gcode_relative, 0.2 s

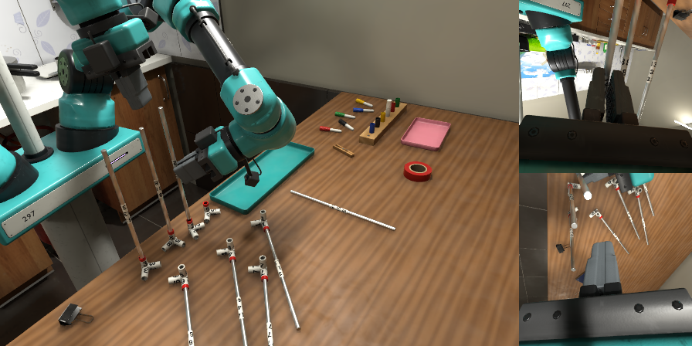R 590 -102 329, 23 7 -97, 91 33 24, 0. L 589 -42 155, -74 -51 -43, 56 -83 1, 7. Camera 1027 -472 533, -44 70 -55, 87 49 -8

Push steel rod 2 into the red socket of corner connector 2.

T1 G91 G1 X-10.0 Y32.2 Z-8.1 A-1.3 B4.5 C0.4 S0.0
T2 G91 G1 X0.0 Y0.0 Z-3.2 A0.0 B0.0 C0.0 S0.0
